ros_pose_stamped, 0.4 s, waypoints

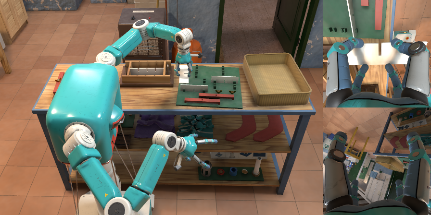R 513 -223 239, 65 37 -66, -29 93 24, 126, tips 0 -73 123, 72 0 123, 0 72 123, -72 0 123. L 445 362 219, 0 1 -100, 68 -74 -1, 64, tips 0 42 123, 41 0 123, 0 -35 123, -33 0 123. Base. Camera 429 -1112 1240, -6 75 -65, 100 4 -4
right_pose: {position: {x: 0.5127, y: -0.2233, z: 0.2386}, orientation: {x: -0.089, y: 0.907, z: 0.167, w: 0.376}}
right_gripper: {position: 0.1261}
right_thumb: {thumb_x: 0.0000, thumb_y: -0.0726, thumb_z: 0.1232}
right_index: {index_x: 0.0724, index_y: 0.0000, index_z: 0.1233}
right_middle: {middle_x: 0.0000, middle_y: 0.0724, middle_z: 0.1233}
right_ring: {ring_x: -0.0724, ring_y: 0.0000, ring_z: 0.1233}
left_pose: {position: {x: 0.4452, y: 0.3618, z: 0.2193}, orientation: {x: -0.932, y: -0.363, z: -0.001, w: 0.004}}
left_gripper: {position: 0.0640}
left_thumb: {thumb_x: 0.0000, thumb_y: 0.0420, thumb_z: 0.1227}
left_index: {index_x: 0.0412, index_y: 0.0000, index_z: 0.1231}
left_middle: {middle_x: 0.0000, middle_y: -0.0353, middle_z: 0.1230}
left_ring: {ring_x: -0.0334, ring_y: 0.0000, ring_z: 0.1229}
base: {forward: 0.0000, left: 0.0000, turn_left: 0.000}

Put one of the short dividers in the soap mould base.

right_pose: {position: {x: 0.5421, y: -0.0503, z: 0.3224}, orientation: {x: -0.252, y: 0.744, z: 0.225, w: 0.576}}
right_index: {index_x: 0.0723, index_y: 0.0000, index_z: 0.1233}
right_ring: {ring_x: -0.0723, ring_y: 0.0000, ring_z: 0.1233}
left_pose: {position: {x: 0.4449, y: 0.3620, z: 0.2191}, orientation: {x: -0.932, y: -0.363, z: -0.001, w: 0.004}}
left_gripper: {position: 0.0494}
left_thumb: {thumb_x: 0.0000, thumb_y: 0.0317, thumb_z: 0.1212}
left_index: {index_x: 0.0190, index_y: 0.0000, index_z: 0.1179}
left_middle: {middle_x: 0.0000, middle_y: -0.0149, middle_z: 0.1169}
left_ring: {ring_x: -0.0135, ring_y: 0.0000, ring_z: 0.1158}
